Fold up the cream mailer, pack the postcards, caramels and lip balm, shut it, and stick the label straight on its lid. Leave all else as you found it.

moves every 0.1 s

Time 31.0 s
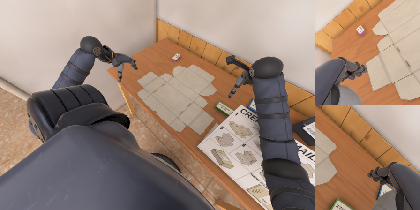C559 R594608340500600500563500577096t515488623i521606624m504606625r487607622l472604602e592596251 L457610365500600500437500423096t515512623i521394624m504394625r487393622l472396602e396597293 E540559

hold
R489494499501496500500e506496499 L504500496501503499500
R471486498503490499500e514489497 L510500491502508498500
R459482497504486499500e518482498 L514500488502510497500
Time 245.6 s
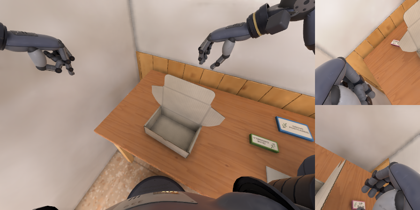C551 R544554343489599508421486560026t516527624i522568626m504567625r488568621l473570609e625548286 L427553328508599511440514421000t521456581i518452625m506457574r490460566l478461560e370565263 E493551

E484498
E456495
E427492
E412490
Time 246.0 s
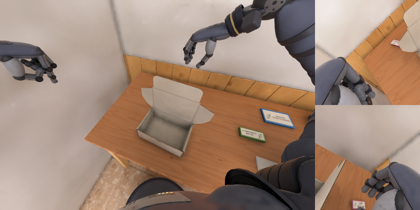C550 R526554349488599507413486548026t516527624i522568626m504567625r488568621l473570609e616549304 L413554315507599512452514413000t521456581i518452625m506457574r490460566l478461560e366565243 E484550

E420491
E447494
hold
hold
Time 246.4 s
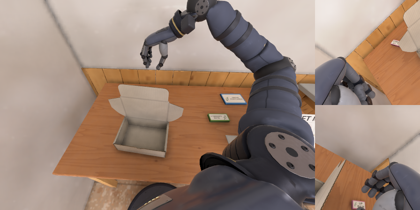C548 R493555351486599503403486522026t516527624i522568626m504567625r488568621l473570609e591549332 L394554288503599513478514403000t521456581i518452625m506457574r490460566l478461560e368565205 E469548

hold
hold
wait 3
Rt499493502i500510501m499504501r500501500
Rt498472501i500531497m499522500r499512501l499505500
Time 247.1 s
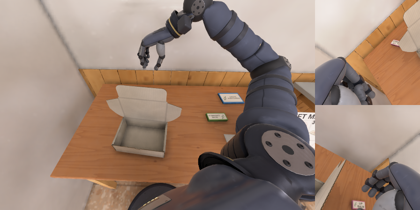C548 R492555351486599503403486521028t515525625i522570626m504568625r488568622l473570609e590549333 L393554287503599513479514403000t521456581i518452625m506457574r490460566l478461560e368566204 E468548

Rt500452493i500549489m499540495r499529499l498519499
Rt499449483i499545485m500553485r500548491l497537491
Rt500463482i499533484r501550482l494545478
Rt499482488m501520490l497534478
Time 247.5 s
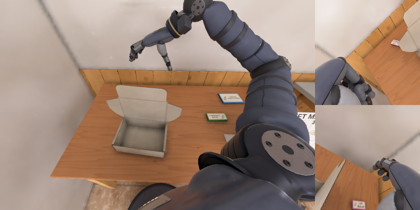C548 R492555351486599503403486521096t514468611i521626610m504624613r488622611l468613596e590549333 L393554287503599513479514403000t521456581i518452625m506457574r490460566l478461560e368566204 E468548

Rt501493494m500510494l501518484
Rt501498497m500505496r500505497l502507492
R503501501500501500500t501503503i500494505m500496504r500497504l504497504
R519509506500505500500t500506504m500495504
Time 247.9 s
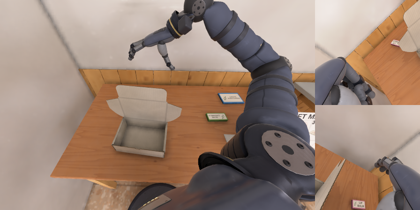C548 R493555351486599503404486523096t515466609i521627610m504627612r488629607l470622588e591549333 L393554287503599513479514403000t521456581i518452625m506457574r490460566l478461560e368566204 E468548

R537517512499510499500t500505504i500493505m500495504r500494505l502495505
R546521514499512499500t500504503i500496503m500496503r500494504
R547521515499512499500
R545521515499512499500t500502501
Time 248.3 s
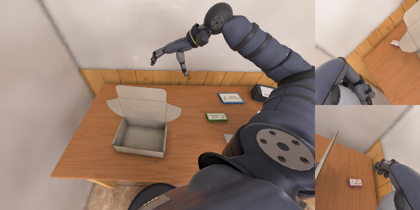C548 R513565358488599504409488540096t515471613i521621614m504622616r488622612l472618591e605551320 L393554287503599513479514403000t521456581i518452625m506457574r490460566l478461560e368566204 E468548

R543521515499512499500t500500499i500499501
R544521514499512499500t500504502i500496502m500498500
R545521514499512499500t500501501i500499500m500499500
R545521515499512499500t500503502i500497501m500498500
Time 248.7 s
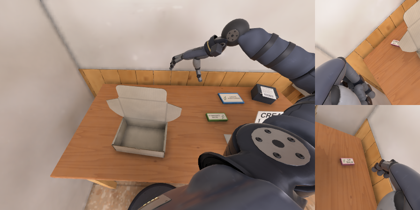C548 R532574365490599504418489556096t515473614i521619615m504620616r488622612l472618591e617548304 L393554287503599513479514403000t521456581i518452625m506457574r490460566l478461560e368566204 E468548

R544521515498512499500t500508504i500495502m500497501e513496473
R544520515499512499500t500498499i501502499m500502500e510498476
R544520515499512499500t500497499
R545521515499512498500
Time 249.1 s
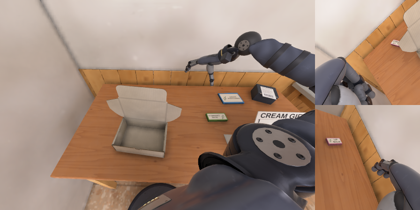C548 R552584372492600504430492570096t515473615i521620615m504621616r488622612l472618591e622546293 L393554287503599513479514403000t521456581i518452625m506457574r490460566l478461560e368566204 E468548

R545521515499512498500
R544521515499512499500
R544521515499512499500t500500499
R544521515499512499500
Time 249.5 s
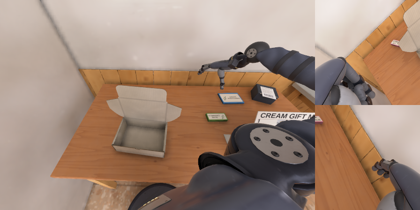C548 R572593379494600503443494582096t515474615i521621614m504622616r488622612l472618591e624544287 L393554287503599513479514403000t521456581i518452625m506457574r490460566l478461560e368566204 E468548

R545521515499513499500
R545521515500512498500
R544521515500512498500
R544520515499512499500e499504505
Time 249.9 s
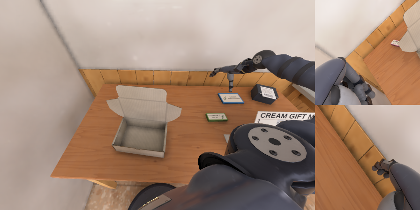C548 R592602386496600502460496592096t514473614i521621614m504622616r488622612l472618591e624543287 L393554287503599513479514403000t521456581i518452625m506457574r490460566l478461560e368566204 E468548

R544520515499512499500e499507506
R544521515499512499500
R544521515499512498500
R544521515499512498500
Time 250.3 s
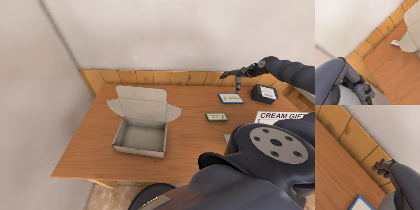C548 R612612392498600501477499597096t514473614i521621614m504622616r488622612l472618591e622546291 L393555287503599513479514403000t521456581i518452625m506457574r490460566l478461560e368566204 E468548

R544521515500512499500
R544521515500512499500
R542522514499511498500
R529526510500508498500
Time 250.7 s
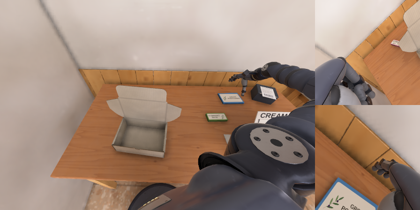C548 R630622399500600500494500600096t514473614i521621614m504622616r488622612l472618591e619549300 L393555287503599513479514403000t521456581i518452625m506457574r490460566l478461560e368566204 E468548

R515528506500505499500
R506518503
R501506501
hold
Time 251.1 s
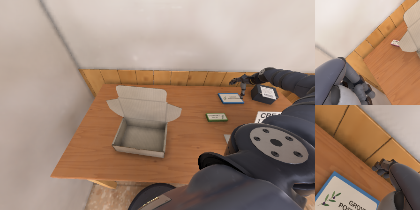C548 R633628400500600500497500600096t514473614i521621614m504622616r488622612l472618591e617551304 L393555287503599513479514403000t521456581i518452625m506457574r490460566l478461560e368566204 E468548

hold
hold
R500500500
R500508499
R499522497
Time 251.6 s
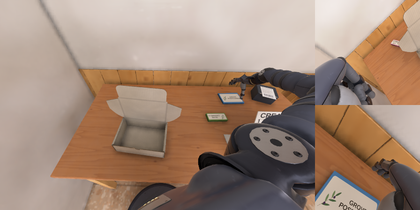C548 R633629400500600500497500600096t514473614i521621614m504622616r488622612l472618591e617552305 L393555287503599513479514403000t521456581i518452625m506457574r490460566l478461560e368566204 E468548

R498528497
R499525499
R499520500
R500518499
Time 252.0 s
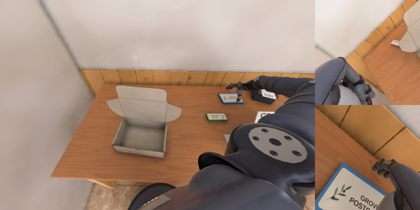C548 R632640399500600500497500600096t514473614i521621614m504622616r488622612l472618591e614554309 L393555287503599513479514403000t521456581i518452625m506457574r490460566l478461560e368566204 E468548

R500514499
hold
hold
hold
hold
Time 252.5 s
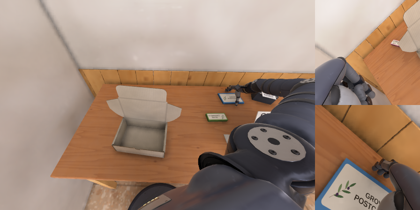C548 R632644399500600500497500600096t514473614i521621614m504622616r488622612l472618591e612555311 L393555287503599513479514403000t521456581i518452625m506457574r490460566l478461560e368566204 E468548

R500500500
Rt501503502i500497503m500495503r500496503l500498502
Rt502511507i500489508m500487508r500489508l500491508
Rt501511507i500488508r500488508
Ri500485507m500488506r500488506l500490508
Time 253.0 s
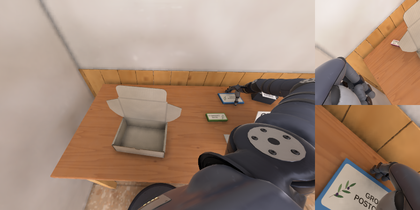C548 R632644399500600500497500600096t515481620i521613621m504611623r488613619l472611597e612555311 L393555287503599513479514403000t521456581i518452625m506457574r490460566l478461560e368566204 E468548

Rt500504503i500485505m500488503r500487503l501490507
Rt500504502i500496501m500489501r499488501l501489506
Rt500508502i500504498m500494500r499494500l500491505
Rt500507502i500495501m500501500r500499500
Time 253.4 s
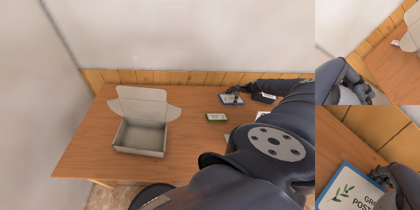C548 R632644399500600500497500600096t515484622i521604624m504601625r487601621l472599605e612555311 L393555287503599513479514403000t521456581i518452625m506457574r490460566l478461560e368566204 E468548

Rt500515504i499489503m500499501r500498501l500498501
Rt499521505i499485504m500495501r501496501
Rt499523505i499487503m500493501
Rt499526505i500484501m501490500l500499500
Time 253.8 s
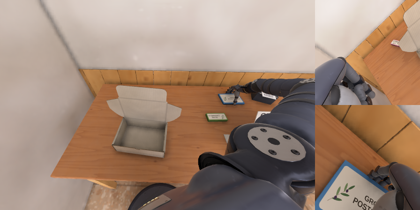C548 R632644399500600500497500600096t515487623i521601625m504602625r487601621l473595607e613555311 L393555287503599513479514403000t521456581i518452625m506457574r490460566l478461560e368566204 E468548

Rl500499501
hold
Ri499486502m500492500r500496501
R500498499 L502498501
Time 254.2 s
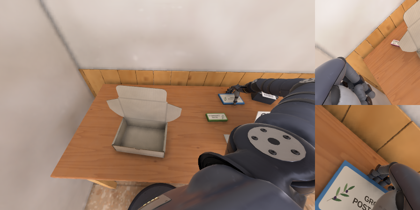C548 R632644399500600499497501600096t515486622i522600624m504600625r488601621l473593608e612555311 L393555287503599513479514403000t521456581i518452625m506457574r490460566l478461560e368566204 E468548

R500486499 L514489507500497500500
R499473500 L527480512499495500500
R498467500 L533475515499494500500
R495466498500499501500 L534475515499494500500
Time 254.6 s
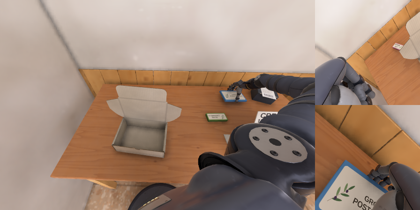C548 R632634399500600500497500600096t515486622i521600624m504600625r488601622l473593608e616552306 L402547292502599512485513402000t521456581i518452625m506457574r490460566l478461560e368560216 E468548

R487468494500497501500 L533475515499494500500
R477470490501495500500 L532475515499494500500
R468471487501494500500e511491474 L533475515499494500500e509462526
R461472484500492501500 L531477513499494500500e508456514
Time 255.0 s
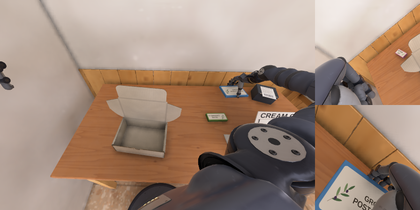C548 R622621395500600501491499600096t515486622i521600624m504600625r487601622l473593608e621548295 L417536299501599510494510401000t521456581i518452625m506457574r490460566l478461560e372547231 E468548

R457474482500491501500 L518485507e506472507
R456475481501491501500 L505495502501499500500
R454474482501491501500t498525505
R454473482500491501500
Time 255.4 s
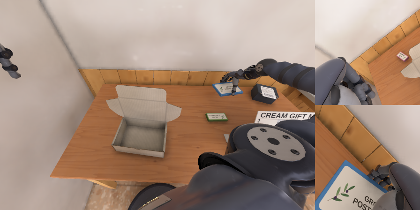C548 R603609387499600502477498597096t515486622i521600624m504600625r487601622l473593608e624543286 L422532301500599510497510401000t521456581i518452625m506457574r490460566l478461560e373539233 E468548

R455474482500491501500
R457475482500491501500
R457476482500491501500
R456475482500491501500
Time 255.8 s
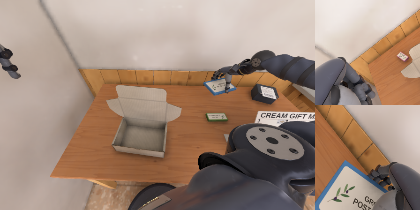C548 R586599380498600503466497594096t514486622i521600625m504600625r487601622l473593608e624540282 L422532301500599511497511401000t521456581i518452625m506457574r490460566l478461560e373539233 E468548

R455474482500491501500
R455474482500491501500e500503503
R456475482500491501500e499505507
R456475483501491501500e498503510
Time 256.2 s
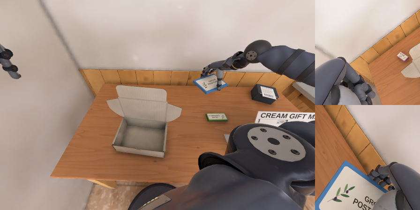C548 R564587370497600503452496588096t514486622i521600625m504600625r487601622l473593608e624541283 L422532301500599511497511401000t521456581i518452625m506457574r490460566l478461560e373540233 E468548

R456475482501491501500e496504515
R456474482500491501500t501525505i500487502r501497501e496507519
R456474482500491501500
R456474482500491501500
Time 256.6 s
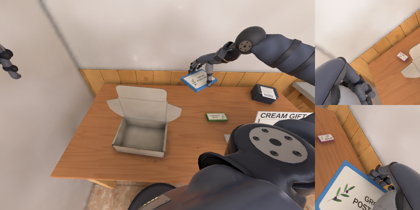C548 R545576362496600504441494580096t515486622i521600625m504600625r488601622l473593608e622543291 L422533301500599511497511401000t521456581i518452625m506457574r490460566l478461560e373540233 E468548

R457475482500491501500
R456475483501491501500
R456474483501491501500
R459476484500492500500
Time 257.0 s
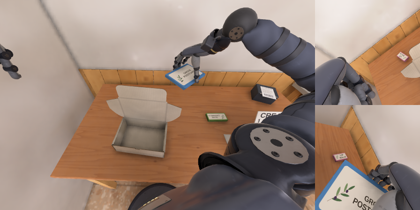C548 R525565354494600504430493571096t515486622i521600625m504601625r488601622l473593608e615548308 L422533301500599511497511401000t521456581i518452625m506457574r490460566l478461560e373540233 E468548

R475485489500495500500
R492495496
hold
hold
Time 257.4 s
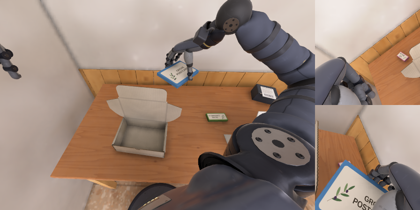C548 R519561352494600504427493568096t515486622i522600625m504601625r488601622l473593608e610550315 L422533301500599511497511401000t521456581i518452625m506457574r490460566l478461560e373540233 E468548

hold
hold
R498500500
L499500500
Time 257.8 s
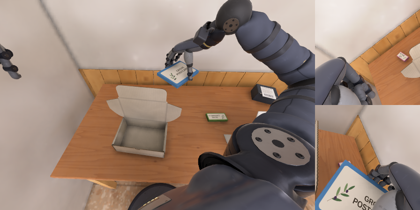C548 R519561352494600504427493568096t515486622i522600625m504601625r488601622l473593608e610550315 L422533301500599511497511401000t521456581i518452625m506457574r490460566l478461560e373540233 E468548

hold
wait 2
B500500499
L500500499 B500500494
R500499500 B500500486
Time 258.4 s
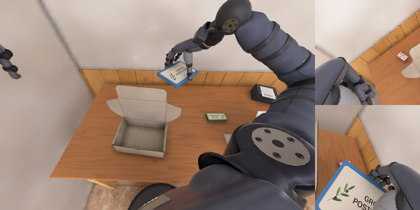C548 R519561352494600504427493568096t515486622i522600625m504601625r488601622l473593608e610550315 L421533301500599511497511401000t521456581i518452625m506457574r490460566l478461560e373540233 E468548

B500500478
B500500472
R501500500 L501500501 B500500465
R501500500 B500500458
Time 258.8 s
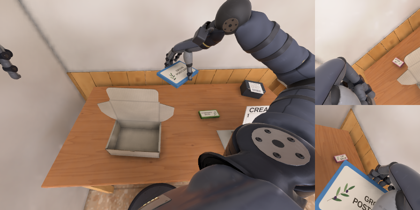C548 R519561352494600504427493568096t515486622i522600625m504601625r488601622l473593608e610550315 L421533301500599511497511401000t521456581i518452625m506457574r490460566l478461560e373540233 E468548

B500500452
B500500447
B500500442
R501499499 L501500500 B500500437
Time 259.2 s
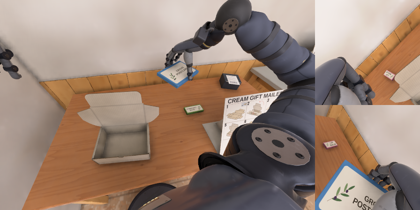C548 R519561352494600504427493568096t515486622i522600625m504601625r488601622l473593608e610550315 L422533301500599511497511401000t521456581i518452625m506457574r490460566l478461560e373540233 E468548

Rt499524505i499487502m500491501r500498500 B500500432
B500500428
R501500500 B500500425
B500500422
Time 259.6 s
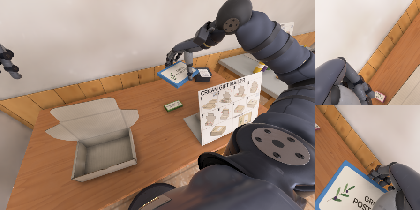C548 R519561352494600504427493568096t515486622i521600625m504600625r488601622l473593608e610550315 L422533301500599511497511401000t521456581i518452625m506457574r490460566l478461560e373540233 E468548

B500500420
B500500419
B500500418
B500500417
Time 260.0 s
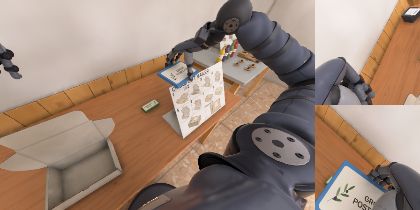C548 R519561352494600504427493568096t515486622i521600625m504600625r488601622l473593608e610550314 L422533301500599511497511401000t521456581i518452625m506457574r490460566l478461560e373540233 E468548

B500500417
B500500418
B500500420
R500499499 B500500422
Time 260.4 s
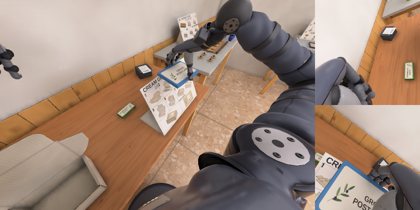C548 R519561352494600504427493568096t515486622i521600625m504600625r488601622l473593608e610550314 L422533301500599511497511401000t521456581i518452625m506457574r490460566l478461560e373540233 E468548

Rr501497501 B500500425
B500500429
B500500433
B500500437
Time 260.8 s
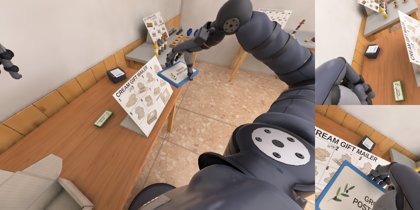C548 R519561352494600504427493568096t515486622i521600625m504600625r488601622l473593608e610550314 L422533301500599511497511401000t521456581i518452625m506457574r490460566l478461560e373540233 E468548

B500500442
B500500448
R499499500 B500500454
B500500460
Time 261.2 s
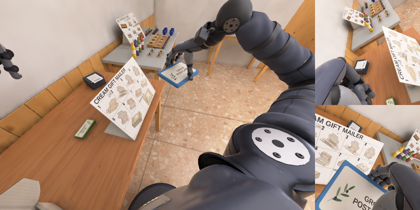C548 R519561352494600504427493568096t515486622i521600625m504600625r488601622l473593608e610550315 L422533301500599511497511401000t521456581i518452625m506457574r490460566l478461560e373540233 E468548

L499500499 B500500466
B500500473
R499500499 B500500480
B500500487
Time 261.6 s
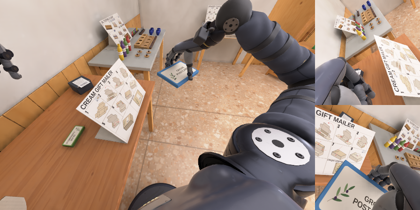C548 R519561352494600504427493568096t515486622i521600625m504600625r488601622l473593608e610550315 L422533301500599511497511401000t521456581i518452625m506457574r490460566l478461560e373540233 E468548

R498499500 L499500499
B495500499
B483500500
B470500500
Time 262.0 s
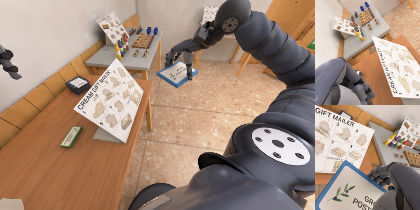C548 R519561352494600504427493568096t515486622i521600625m504600625r488601622l473593608e610550314 L422533301501599510497510401000t521456581i518452625m506457574r490460566l478461560e374540231 E468548

R504497494 B459500500
B449500500
L501498497 B442500500
Rr500498500 B439500500
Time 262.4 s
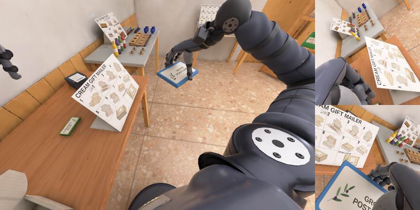C548 R519561352494600504427493568096t515486622i521600625m504600625r488601622l473593608e609550315 L421533301500599511497511401000t521456581i518452625m506457574r490460566l478461560e373540233 E468548

B440500500
B443500500
B449500500
B458500499
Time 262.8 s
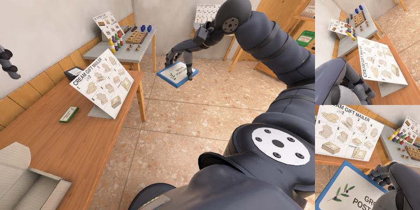C548 R519561352494600504427492568096t515486622i521600625m504600625r488601622l473593608e609550316 L421532301500599511497511401000t521456581i518452625m506457574r490460566l478461560e373540233 E468548

B470500499
B484500500
B495500503
B500500510
